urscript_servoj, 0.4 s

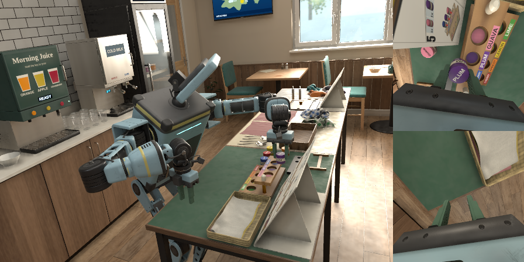R joints 121 66 -84 128 95 -96 -28, 400 -287 134, -1 -1 -100, 100 1 -1, 41. L joints 123 38 -86 94 93 -97 -22, 545 197 146, 0 1 -100, -98 -20 0, 40. Torso joints 372. Base. Camera 1185 -988 769, -66 67 -33, 74 66 -12
servoj([2.1098, 1.1452, -1.4600, 2.2338, 1.6631, -1.6773, -0.4856]) # right
rq_move(161) # right
servoj([2.1403, 0.6588, -1.4926, 1.6344, 1.6202, -1.6869, -0.3859]) # left
rq_move(161) # left
set_torso([0.372])
set_base([0.000, 0.000, 0.0000])

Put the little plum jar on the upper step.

servoj([2.1294, 0.6601, -1.4782, 1.7690, 1.6294, -1.6855, -0.2109]) # left
rq_move(174) # left
set_base([0.000, 0.000, 0.0001])
